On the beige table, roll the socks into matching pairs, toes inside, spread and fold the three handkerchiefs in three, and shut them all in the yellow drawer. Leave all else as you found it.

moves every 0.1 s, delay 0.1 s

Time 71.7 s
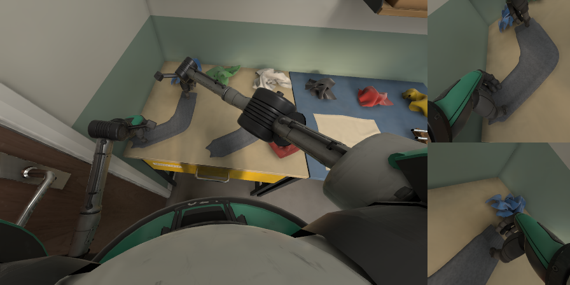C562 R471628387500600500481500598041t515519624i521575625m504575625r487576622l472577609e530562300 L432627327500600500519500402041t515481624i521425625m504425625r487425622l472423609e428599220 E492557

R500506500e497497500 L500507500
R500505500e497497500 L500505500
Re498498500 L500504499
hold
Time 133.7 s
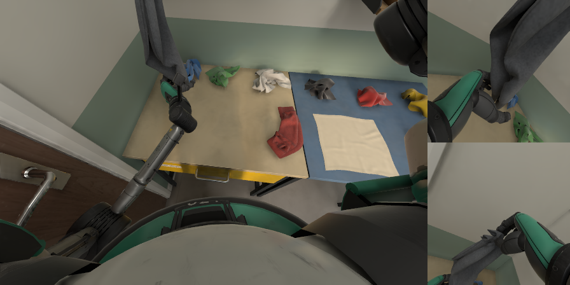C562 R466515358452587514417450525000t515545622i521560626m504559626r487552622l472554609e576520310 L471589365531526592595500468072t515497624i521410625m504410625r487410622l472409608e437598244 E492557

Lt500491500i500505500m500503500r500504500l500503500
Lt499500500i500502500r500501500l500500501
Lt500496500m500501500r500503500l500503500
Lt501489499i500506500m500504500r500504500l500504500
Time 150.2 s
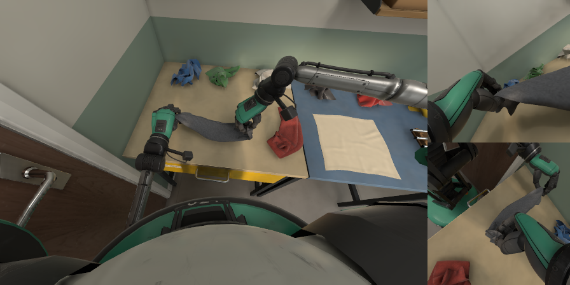C562 R537609323534594503406534492000t515545622i520559626m504558625r487552622l472554609e613541284 L467610338510567574496574433000t517458623i521442625m504445625r487449622l472447609e448598203 E492557

R501510506500499496500 L502507511499501501500
R501509509501499496500 L502507515
R501508511501499497500 L503506518499500501500
R502508513501499497500 L503506520
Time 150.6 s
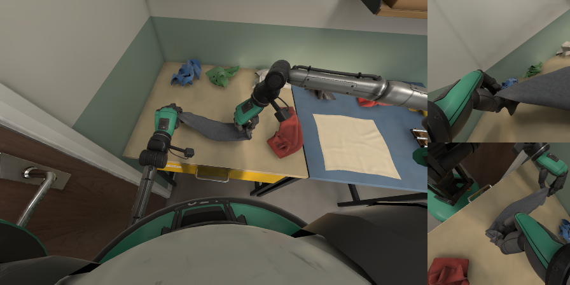C562 R537613325538592504408539490000t515545622i520559626m504558625r487552622l472554609e611543287 L467613343510568573495574432000t517458623i521442625m504445625r487449622l472447609e448599207 E492557

R502508514501499497500 L503505521499501501500
R502508515501499496500 L503505521
R502508514500499496500 L502506519500500501500
R502508514500499497500 L502506516500500501500
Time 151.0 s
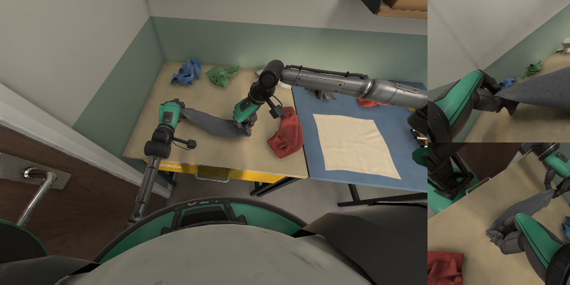C562 R538616331543590505410543490000t515545622i520559626m504558625r487552622l472554609e608545290 L468615351509569572493573432000t517458623i521442625m504445625r487449622l472447609e448601216 E492557

R502508512501499497500 L501506512499500501500
R502508510501500497500 L501506508499501501500
R501508508501499496500 L500508503499500501500
R501508507501499496500 L499509499
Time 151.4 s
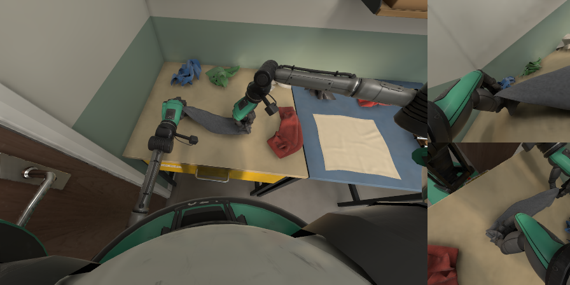C562 R539620336546588506412547489000t515545622i520559626m504558625r487552622l472554609e604546293 L469618356509569571492572431000t517458623i521442625m504445625r487449622l472447609e448601221 E492557

R502509506501499496500 L499510495499500500500
R502509506501499496500 L498509493
R502509505501499495500 L498510491499500500500
R501508504500499496500 L497510490
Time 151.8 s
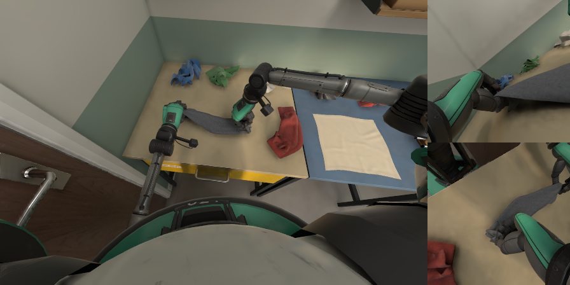C562 R540623339551586508415552488000t515545622i520559626m504558625r487552622l472554609e601547295 L468622354508570571492571430000t517458623i521442625m504445625r487449622l472447609e448601220 E492557

R501505503500500497500 L498507493
L499502497
R500500500
hold
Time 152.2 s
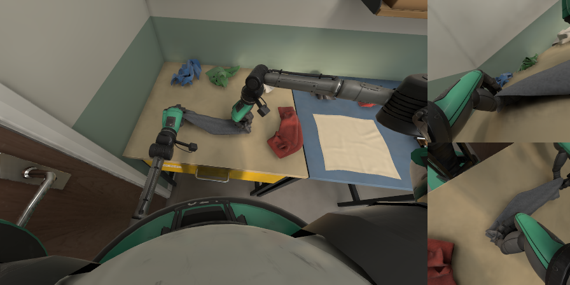C562 R540625340554584508417555488000t515545622i520559626m504558625r487552622l472554609e599548296 L468624352508571570492571430000t517458623i521442625m504445625r487449622l472447609e448601218 E492557

hold
R497496500501501496500
R494493500501503492500
R492493500502504489500
R493496500501504489500e482496513
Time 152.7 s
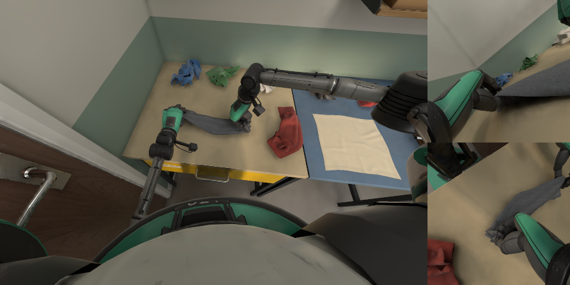C562 R539623340560580507421560491000t515545622i520559626m504558625r487552622l472554609e597548298 L468624352508571570492571430000t517458623i521442625m504445625r487449622l472447609e448601218 E492557

R493498500501502491500
R493499500501501494500
R493501499500501496500
R493503499500502496500
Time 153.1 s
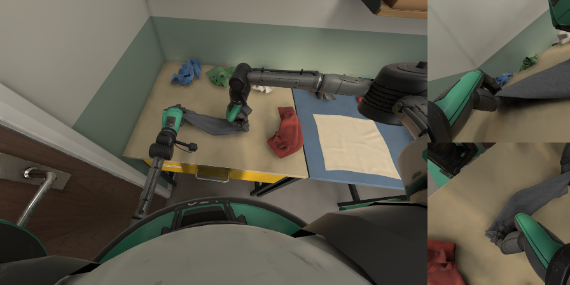C562 R536622340569572506428569494000t515545622i521559626m504558625r487552622l472554609e591547302 L468624352508571570492571430000t517458623i521442625m504445625r487449622l472447609e448601218 E492557

R493504499500501496500
R492506500501501496500
R492508500501501497500
R493509500501501497500
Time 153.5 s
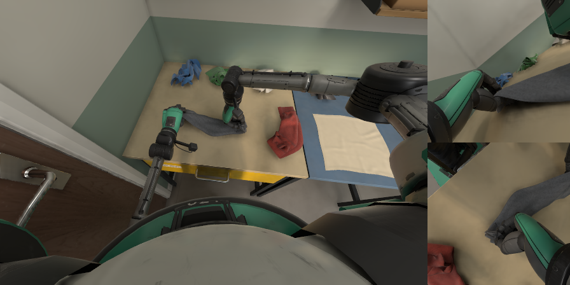C562 R533624339573569505432573495000t515545622i521559626m504558625r487552622l472554609e586549304 L468624352508571570492571430000t517458623i521442625m504445625r487449622l472447609e448601218 E492557

R496506500
R498503500500500499500
hold
hold
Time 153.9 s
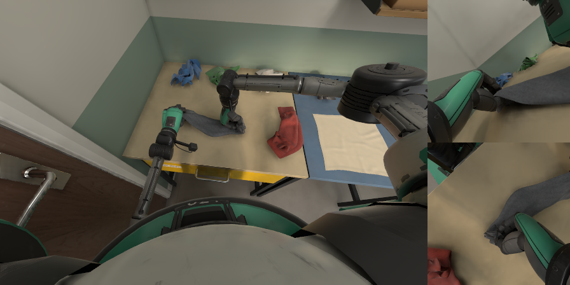C562 R532626340574567505433574496000t515545622i521559626m504558625r487552622l472554609e582550305 L468624352508571570492571430000t517458623i521442625m504445625r487449622l472447609e448601218 E492557

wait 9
Rt503520491i500484494m500493497l500501500
Rt501508497i500490497m500496499r500503500l500503500
R500499500t500493501i500499499m500501500r500507500l500506500
Rt499492502i499499500m501500501r500505500l500504500
R499498500t499487502i499504500m501506501r500508500l500507500
R499498500i500503500m500504500r500503500l500504500
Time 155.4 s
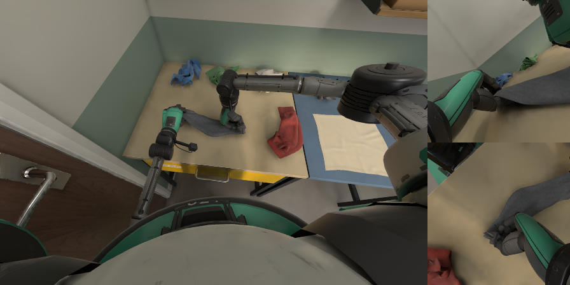C562 R532626340574567505433574496004t515539623i521558625m504558625r487558622l472559609e582550305 L468624352508571570492571430000t517458623i521442625m504445625r487449622l472447609e448601218 E492557

R498497500t500489501i500505500m500508500r500506500l500507500
Rt500498500i500502500r500502500l500503500
R498497500500500502500t500498500i500505500m500508500r500505500l500505500
R498495500500500504500t500502500i500502500m500505500r500501500l500501500
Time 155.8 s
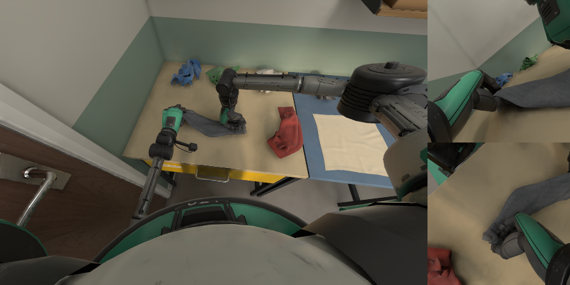C562 R531625340574567505433574496021t515527625i521563625m504564625r487564622l472566609e582550305 L468624352508571570492571430000t517458623i521442625m504445625r487449622l472447609e448601218 E492557

R496493500499500505500t500497500i500505500m500508500r500505500l500505500
R495492500499500506500t500500499i500501500m500503500r500501500l500501500
R493491500500501506500t500495500i500504500m500502500r500505500l500505500
R493490500500501506500t500499500i500501500m500497500r500501500l500501500
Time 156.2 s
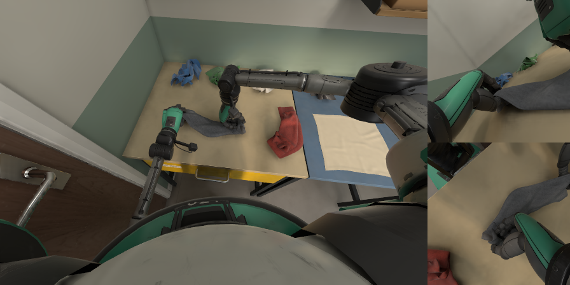C562 R529623340570572504429570495028t515527625i521567625m504572625r487567622l472570609e584549305 L468624352508571570492571430000t517458623i521442625m504445625r487449622l472447609e448601218 E492557

R491488500500500506500t500495500i500505500m500501500r500505500l500505500
R491487500499500506500i500503500m500501500
R492490500499500505500
hold
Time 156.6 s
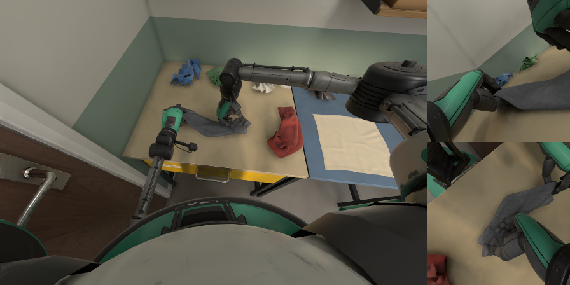C562 R526619339563577504423563496033t515523624i521571625m504572625r487572622l472574609e586548304 L468624352508571570492571430000t517458623i521442625m504445625r487449622l472447609e448601218 E492557

hold
hold
hold
hold
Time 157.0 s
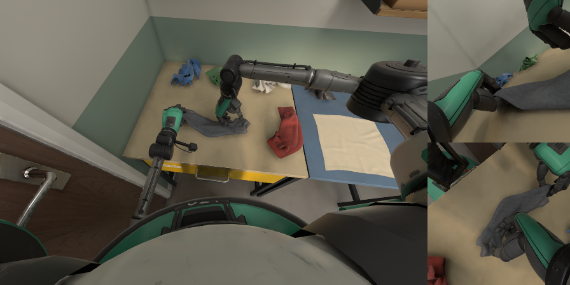C562 R525618340561579503421562495035t514522624i521572625m504572625r487573622l472575609e586548304 L468624352508571570492571430000t517458623i521442625m504445625r487449622l472447609e448601218 E492557

hold
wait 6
R502499500500500506500t501498500i500502500m500501500r501501500l500501500
R505498500499500513500i500503500m500502500r501502500l500502500
R507498499499500517500t500497500m500502500l500502500
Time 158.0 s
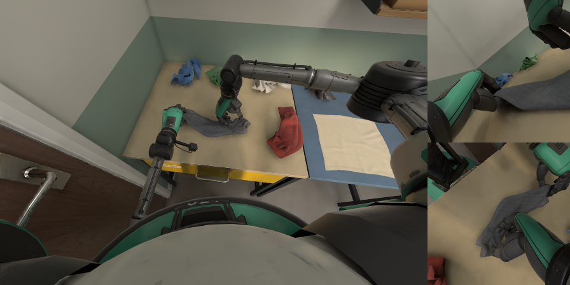C562 R525618340559580503420560495036t515521624i521572625m504572625r487573622l472575609e587548303 L468624352508571570492571430000t517458623i521442625m504445625r487449622l472447609e448601218 E492557

R507499499499500517500i500502500m500502500r500502500l500502500
R506499500499500516500t500498500i500502500m500502500r500502500l500502500
R506498501499500516500t500498500i500502500m500503500r500503500l500502500
R506499500499500516500t500497500i500502500l500503500
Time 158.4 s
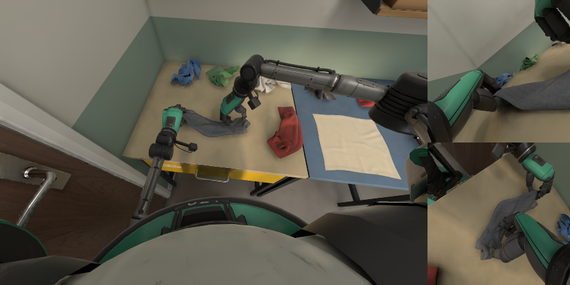C562 R527618340539592502408539495041t515519624i521575625m504575625r488575622l472577609e598549297 L468624352508571570492571430000t517458623i521442625m504445625r487449622l472447609e448601218 E492557

R507499500499500517500i500502500m500502500r500502500
R507499500499500517500t500497500i500502500m500502500r500502500l500502500e518499484
R507500500499501516500i500502500m500502500r500502500l500502500
R506500500498501516500t500497500i500503500m500502500r500503500l500502500
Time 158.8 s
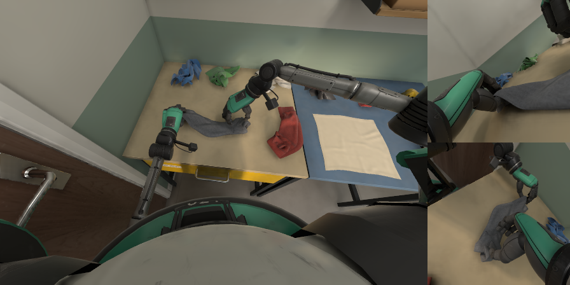C562 R528618340517599501402517494047t515516624i521578625m504578625r488578622l472580609e606549290 L468624352508571570492571430000t517458623i521442625m504445625r487449622l472447609e448601218 E492557

R506500500498500516500m500502500l500502500
R507500500499500516500t500498500i500503500m500503500r500503500l500502500
R507501500499500516500t500498500l500502500
R507501500499500517500t500497500i500502500m500502500r500502500l501503500
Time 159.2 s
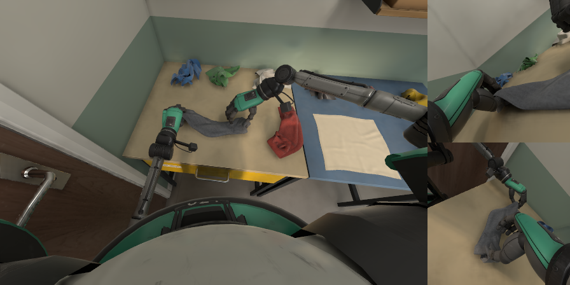C562 R530618339495600500400495494052t515513624i521581625m504581625r488581622l472583609e611551284 L468624351508571570492571430000t517458623i521442625m504445625r487449622l472447609e448601218 E492557

R506500500499500516500
R504500500m500501500
R501500500500500504500
hold
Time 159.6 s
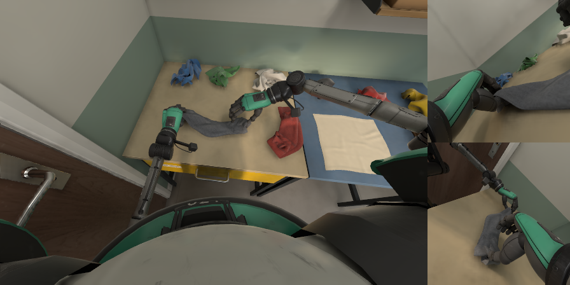C562 R532618339475597499403475494057t515511624i521582625m504582625r488583622l473586609e613553280 L468624351508571570492571430000t517458623i521442625m504445625r487449622l472447609e448601218 E492557

hold
hold
hold
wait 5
R506504501500499497500t500502500i500499500m500499500r500499500l500499500
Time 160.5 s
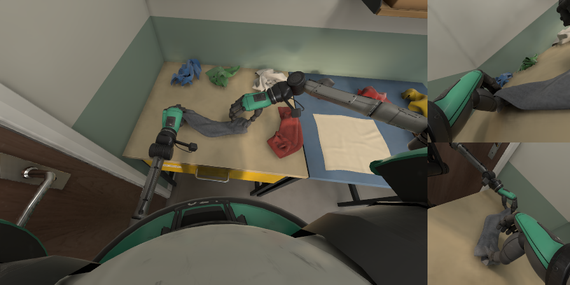C562 R532618340474597499404474494057t515510624i521582625m504583625r488583622l473586609e613553280 L468624352508571570492571430000t517458623i521442625m504445625r487449622l472447609e448601218 E492557

R511509501500498495500t501505500i500498500r500494500l500493500
R513511501500498494500t500503500m500498500r500498500l500499500
R511511501501498494500t500505500i500497500r500495500l500495500
R508510501501497494500t501514498i500492499m500495499r500496500l500496500
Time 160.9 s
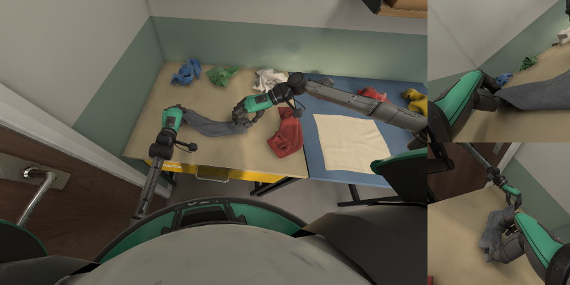C562 R536621340480598498402480492052t515514624i521581625m504581625r488579622l473582609e612553280 L468624351508571570492571430000t517458623i521442625m504445625r487449622l472447609e448601218 E492557

R505510500500497495500t500501500i500499500m500499500r500498500l500498500
R502509500500499497500t500508499i500495500m500496500r500496499l500496500
R501509500t499494501i500502501m500499501r500502499l500502500
R500509500i500501500
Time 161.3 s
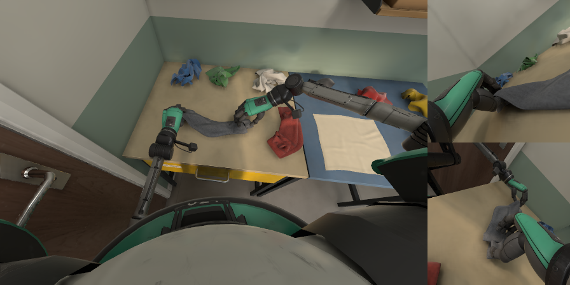C562 R538625340486599498402486489040t515522624i521576625m504578625r488575622l473577610e611554281 L468624351508571570492571430000t517458623i521442625m504445625r487449622l472447609e448601218 E492557

R500508500r500503500
R500508500
R500507500
R499505500
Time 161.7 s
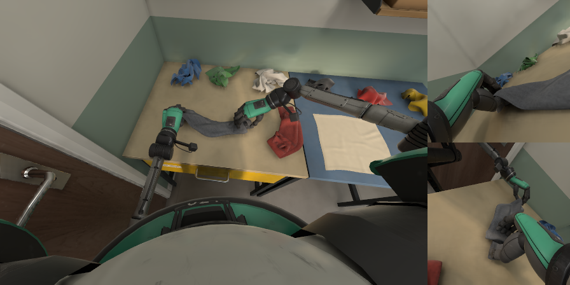C562 R538629340486599498402486490046t514516624i521578625m504578626r488578621l473580609e610556281 L468624352508571570492571430000t517458623i521442625m504445625r487449622l472447609e448601218 E492557

hold
R500501499t501500500
Rt501500500
hold
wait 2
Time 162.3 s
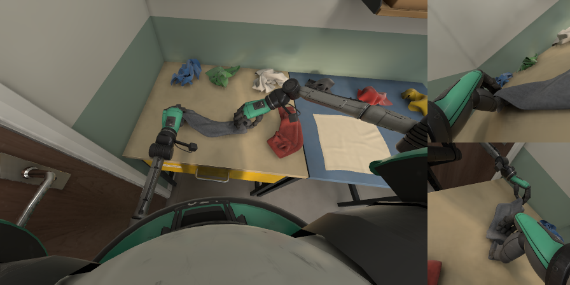C562 R538629340486599499402486490047t515516624i521578625m504578626r488578621l473580609e610556281 L468624352508571570492571430000t517458623i521442625m504445625r487449622l472447609e448601218 E492557

R499501499t501501500i500499500m500499500r500496500l500496500
R498501499500500502500t501506500i500497500m500498500r500494500l500494500
R498500499499500503500t500502500i500498500m500497500r500499500l499500500
R498500499499500503500t500505500i500495500m500494500r500496500l500497500
R498501500500499503500t500504500i500495500l500496500
R498501500500500503500i500495500m500494500r500496500l500496500e499499501
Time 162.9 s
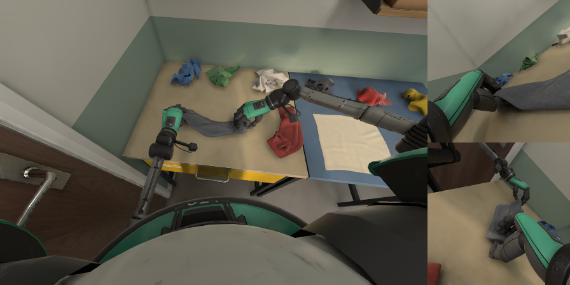C562 R537629340483599498402483490040t515519624i521575625m504574626r488574621l472577610e610557281 L468624352508571570492571430000t517458623i521442625m504445625r487449622l472447609e448601218 E492557

R499500500499500503500t500504500i500495500m500496500r500496500l500496500
R499500500499500503500t500504500i500495500m500494500r500496500l500496500
R499501499500500503500t500504500i500495500r500496500l500496500
R499500500500500503500t500504500i500495500m500495500r500496500l500495500
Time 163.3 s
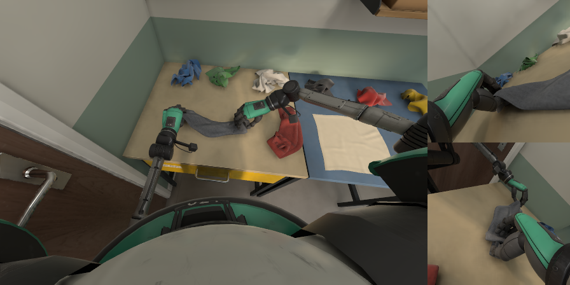C562 R536630340479598498403479489029t515524624i521568625m504568626r488568621l472571610e610557282 L468625352508571570492571430000t517458623i521442625m504445625r487449622l472447609e448601218 E492557

R499500500500500503500t500504500i500496500r500496500l500495500
R499500500499500503500t500505500i500495500m500495500r500496500l500494500
R499500499499500503500t500505500i500496500r500496500
R500500500500500503500t500505500i500495500m500494499r500496500l500495500
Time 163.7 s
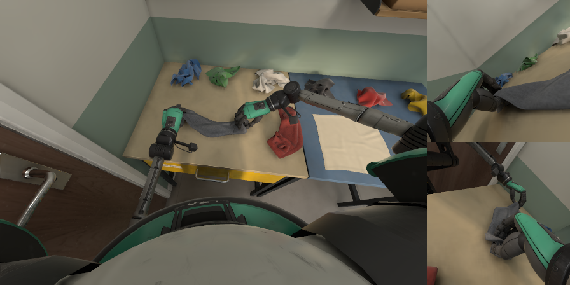C562 R536629340476597497404475490019t515529624i521562625m504563626r488564621l472565610e610558281 L468625352508571570492571430000t517458623i521442625m504445625r487449622l472447609e448601218 E492557

R500500500500500503500t500505500i500496500r500496500
R500500500500500503500t500505500i500495500m500494500r500496500l500495500
R499500500500500503500t500505500i500494500m500495500r500496500l500494500
R500500500t500506500i500494500m500494500r500495500l500494500
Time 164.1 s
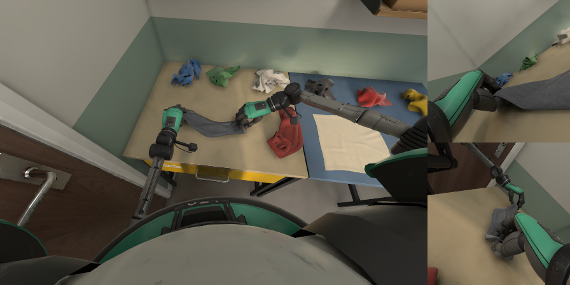C562 R536629340472596497405471489008t515534625i521557626m504557626r488559621l472559610e609559281 L468625352508571570492571430000t517458623i521442625m504445625r487449622l472447609e448601218 E492557

R500500500500500501500t500506499i500493499m500493499r500495500l500494499
Rt500508499i500492498m500493499r500495500l501494499
Rt500505498i500494498r500495500
Rt501512496i499493497m500495497r500494500
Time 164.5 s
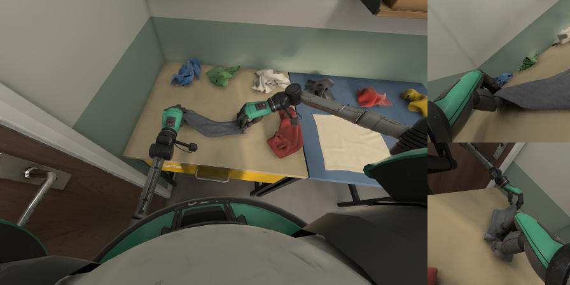C562 R536629340470595497405469490003t515535626i522553626m504553627r488553622l472552609e609559280 L468625352508571570492571430000t517458623i521442625m504445625r487449622l472447609e448601218 E492557

Rt502520494i498489496m501493496
Rt502524492i498487495m501493496
hold
hold
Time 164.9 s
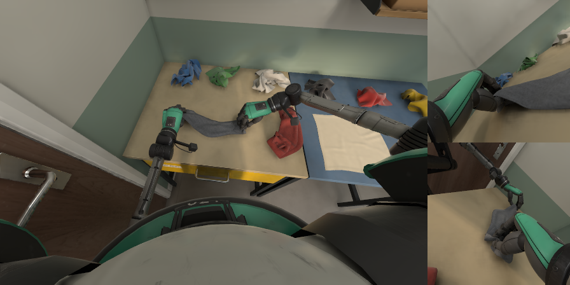C562 R536629340470595497405469489002t515536625i522553626m504553627r487549622l473549609e609559280 L468625352508571570492571430000t517458623i521442625m504445625r487449622l472447609e448601218 E492557

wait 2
R499496499500500497500
R497492499500500494500
R496490500500500492500
R495490500501500492500
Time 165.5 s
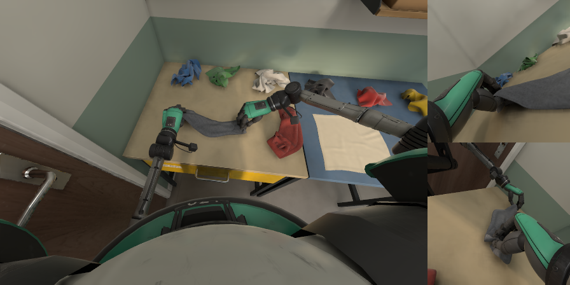C562 R535628340473596497404473489001t514537625i522553626m504553627r488548622l473549609e610558281 L468625352508571570492571430000t517458623i521442625m504445625r487449622l472447609e448601218 E492557

R495490499501500492500
R495490499501500491500
R494490499501500489500
R492491499501500487500
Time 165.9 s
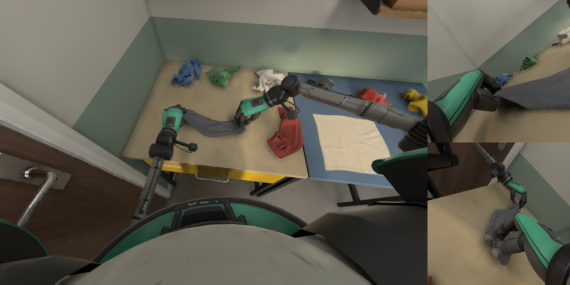C562 R534624340485599498402485489001t514537625i522552626m504553627r488548622l473549609e610554282 L468625352508571570492571430000t517458623i521442625m504445625r487449622l472447609e448601218 E492557

R490492499502500486500
R489492498502500486500
R488492498502500485500
R489493499501500486500e488492517
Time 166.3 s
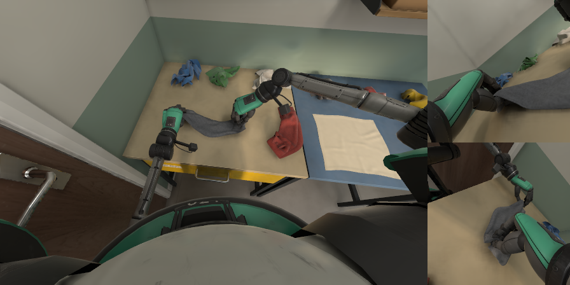C562 R531621339504600501401504489001t514537625i522552626m504553627r488548622l473549609e608552286 L468625352508571570492571430000t517458623i521442625m504445625r487449622l472447609e448601218 E492557

R493496500501500491500
R497498500
hold
hold
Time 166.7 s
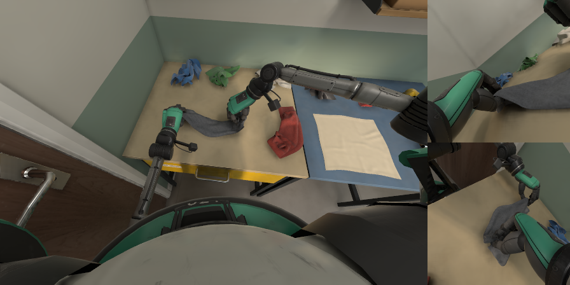C562 R529619339517598502402517490000t514537625i522552626m504553627r488548622l473549609e605549291 L468624351508571570492571430000t517458623i521442625m504445625r487449622l472447609e448601217 E492557

hold
hold
R492500499501500493500
R486501498501501487500
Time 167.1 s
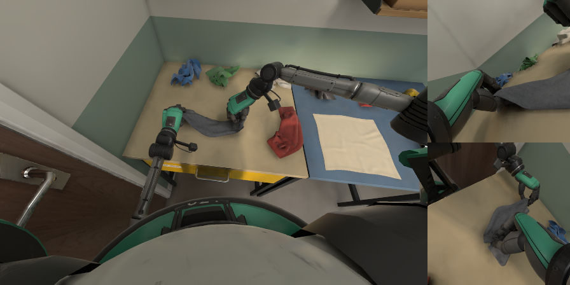C562 R528619339518598502402518490000t514537625i522552626m504553627r488548622l473549609e605549291 L468624351508571570492571430000t517458623i521442625m504445625r487449622l472447609e448601218 E492557

R481501498501501484500
R483501499502502483500
R484501498502501483500
R486502498502501484500
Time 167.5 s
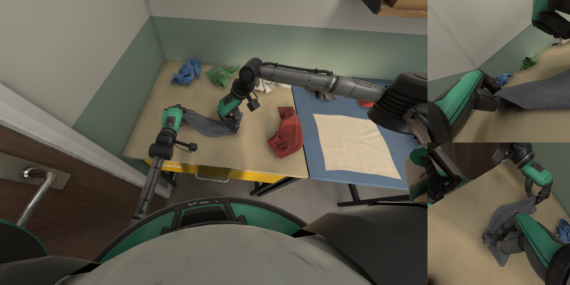C562 R522619338539592503408540492000t514537625i522551626m504552626r488548622l473549609e596549298 L468624351508571570492571430000t517458623i521442625m504445625r487449622l472447609e448601218 E492557

R487503499502501485500
R488504499502502487500
R489507499501502487500
R490510499501502488500
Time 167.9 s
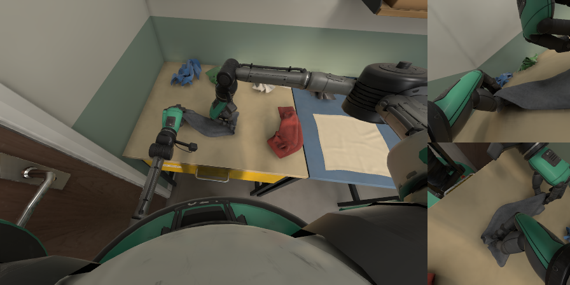C562 R518620338557582504418557495000t514537625i522551626m504552626r488548622l473549609e585549304 L468624351508571570492571430000t517458623i521442625m504445625r487449622l472447609e448601218 E492557

R490512499501501488500
R492513499501501489500
R495509499500501492500
R498503499500500497500
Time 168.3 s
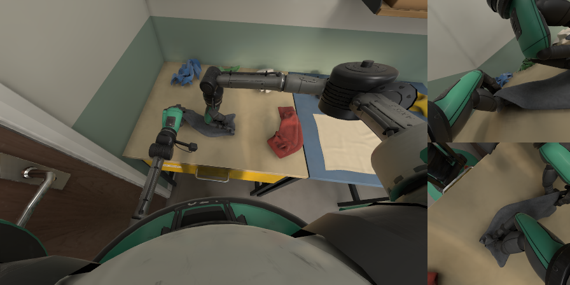C562 R515625337570571503429570497000t514537625i522551626m504552626r488547622l473549609e573551308 L468624351508571570492571430000t517458623i521442625m504445625r487449622l472447609e448601218 E492557

hold
hold
hold
hold
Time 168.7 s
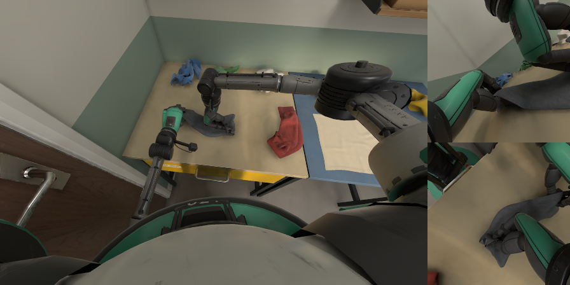C562 R514625337571571503429571497000t514537625i522551626m504552626r488547622l473549609e571551308 L468624352508571570492571430000t517458623i521442625m504445625r487449622l472447609e448601218 E492557

R500500500t502518494i498491497m500495497r500501500l499501501
Rt502509497i499498498m500500498r500506500l499506501
Rt501501499i499505500m500504499r500511501l501506500
Rt501500499i500508500m501505499r500507500l500508500
Rt501499499i500505499r500505500
Rl500504500
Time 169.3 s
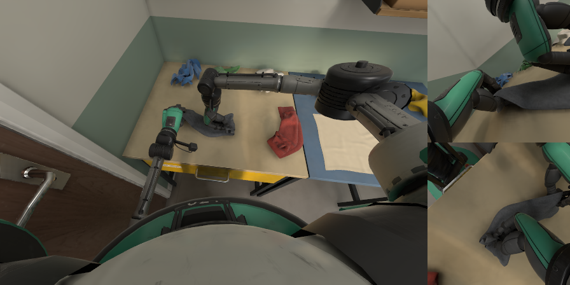C562 R515625337571571503429571497005t514537625i521557626m504556625r488556622l473556609e571551308 L468624352508571570492571430000t517458623i521442625m504445625r487449622l472447609e448601218 E492557

Rt501500500i500499500l500502500
Rt500497500i500502500m500502500r500503500l500504500
Ri500501500
R499499500t500498500
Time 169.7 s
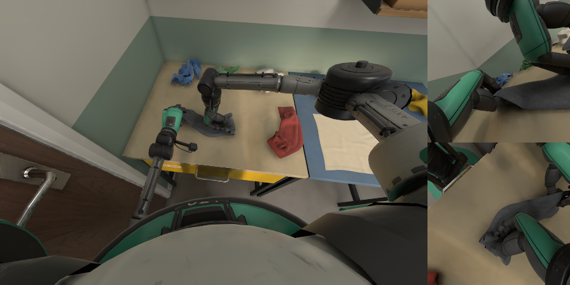C562 R515625337571571503429571497009t515535624i521559625m504559625r488559622l472561609e571551308 L468624352508571570492571430000t517458623i521442625m504445625r487449622l472447609e448601218 E492557

R499498500t500497500i500503500m500504500r500504500l500503500
R499498500i500502500m500502500r500502500l500502500
R499498500t500495500i500506500m500505500r500505500l500505500
R499498500t500498500i500502500m500502500r500502500l500502500
